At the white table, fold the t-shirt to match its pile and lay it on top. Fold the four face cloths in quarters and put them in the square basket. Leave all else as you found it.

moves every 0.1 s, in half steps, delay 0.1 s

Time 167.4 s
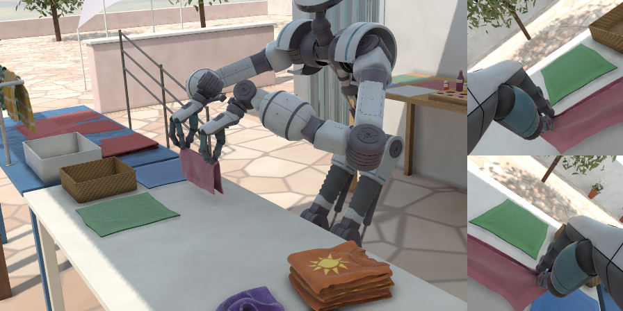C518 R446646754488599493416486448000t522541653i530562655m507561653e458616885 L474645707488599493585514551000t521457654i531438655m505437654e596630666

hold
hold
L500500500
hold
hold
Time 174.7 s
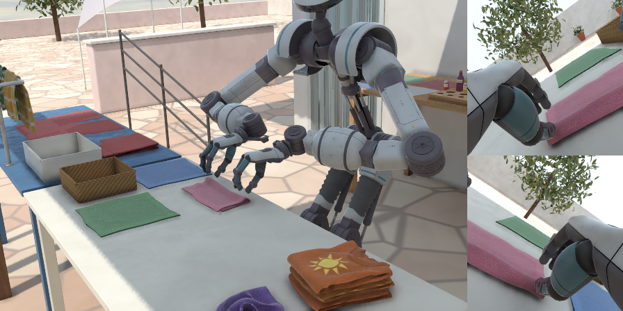C518 R472670752462588473428453448026t521535654i530581654m506581654e470638889 L501668704457587476576549542026t522465653i530419654m506418654e644635667

R491466489512470486500 L506458474506514489500
R493472488512468486500 L506462474505516491500
R494480485511468489500 L506468474503518492500
R493486483509470490500 L504470472503516492500
R494490481511468489500 L501472471503516492500
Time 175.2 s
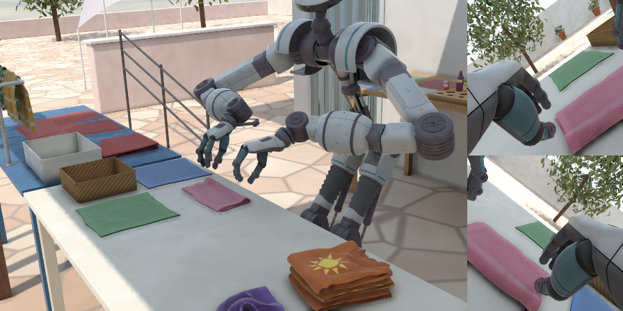C518 R471664748477594474440465428026t521535654i530581654m506581654e463623893 L502659698462591484585541533026t522465653i530419654m506418654e649618660

R494490481511468491500 L500474470503516492500
R493490479510468494500e475446493 L501474467503516492500
R494492476510466494500 L502476469504516494500
R496490474512466493500 L500476468504518494500
R497492473512466493500 L497478467501518493500
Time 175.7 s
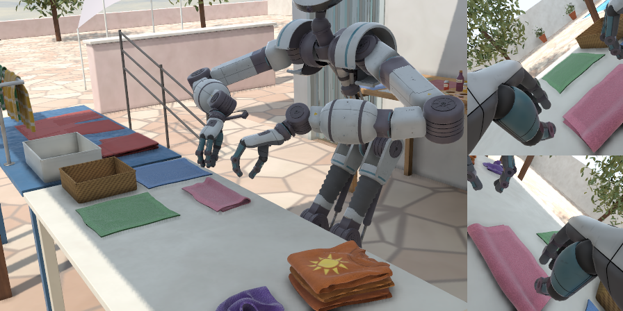C518 R470662742492598481466479408026t521535654i530581654m506581654e457609889 L503652689467594493592533518026t521465653i530419654m506418654e653605656

R497494471511466495500 L494478466502516495500
R498496470509466496500 L494482466502516495500
R498494468508466499500 L494484466500516496500
R498496470508466499500 L494486466500516496500
R500496470508468499500 L493488468500514496500
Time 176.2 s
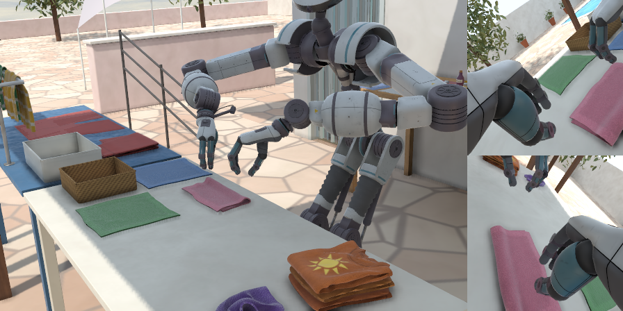C518 R470660734499599488497488401026t521535654i530581654m506581654e452599879 L501647680471596499596529504026t521465653i530419654m506418654e653598655

R500496470506470500500e487470453 L491490469501514497500
R500498470506470500500 L491490469502514499500
R499498472504472500500 L492492471499512498500
R503500475504474500500 L493498473499512498500
R503498475503476501500 L492498475499512498500
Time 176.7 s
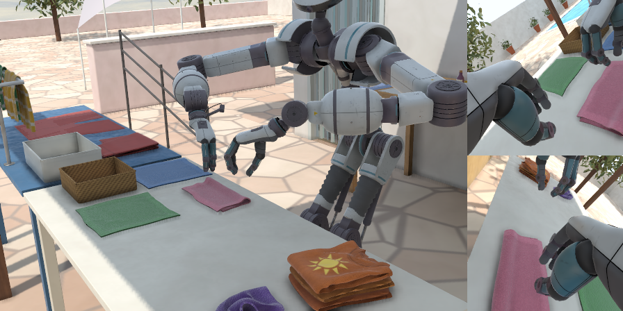C518 R470660727501600493522493403026t521535654i530581654m506581654e449594867 L500645673474596502596527492026t521465653i530419654m506418654e651596654

R502498478503480501500 L493498477500510500500
R501500482503482501500 L495500483500508500500
R500500489500490500500 L498500490
hold
hold
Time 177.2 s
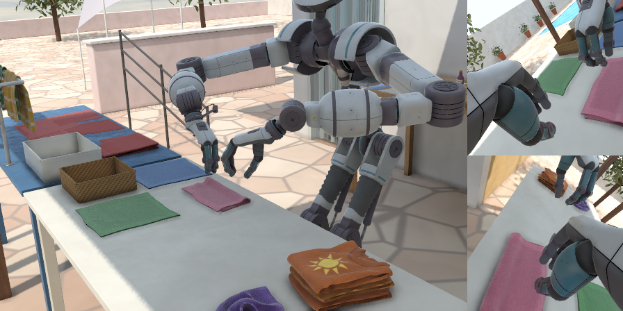C518 R471660723502600495536495407026t521535654i530581654m506581654e449595861 L498645669474597504595526486026t521465653i530419654m506418654e650596653

hold
R506510500503494501500t500498500i500501500m500502500
R514522496503488501500t500495500i500505500m500505500
R517530495503486501500t500492500i500508500m500508500e501508482 L499502498
R518532497503486501500t500490500i500510500m500510500
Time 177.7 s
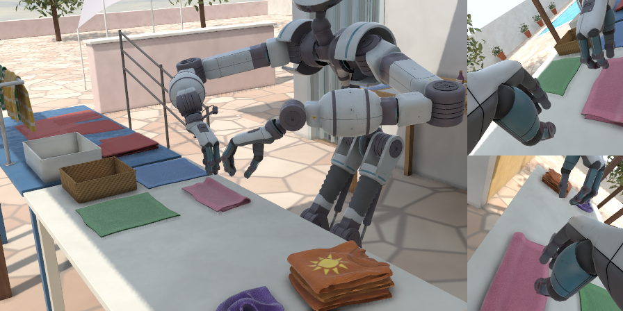C518 R472663723502600496542496409033t521531654i530585654m506585654e449597858 L498645669474597504595526486026t521465653i530419654m506418654e650596653

R519536499503486503500t500489500i500511500m500511500
R515542500505488502500t500490500i500510500m500510500
R511542500503490501500m500506500
R506542498
R502542499500498500500
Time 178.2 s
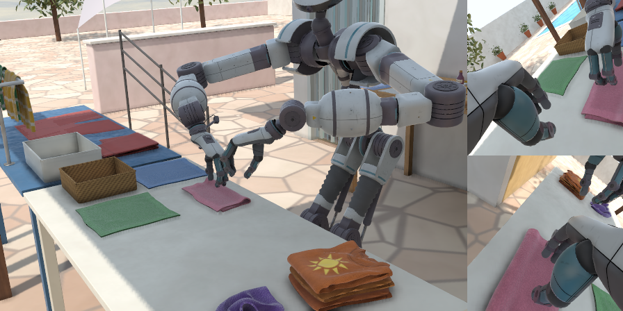C518 R476674722500600499552499414061t521517654i530599654m506599654e451602854 L498645669474597504595526486026t521465653i530419654m506418654e650596653

R500538500e502512495
R500532500
R500524500
R500514500
hold
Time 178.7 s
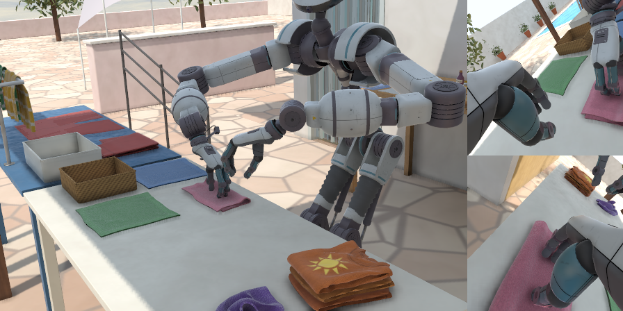C518 R476682722500600499552499415062t521517654i530599654m506599654e451605853 L498645669474597504595526486026t521465653i530419654m506418654e650596653

hold
Rt500504499i500498500m500498500
Rt500507500i500495500m500495500
hold
Ri500495500m500495500
Rt500504500i500495500m500495500
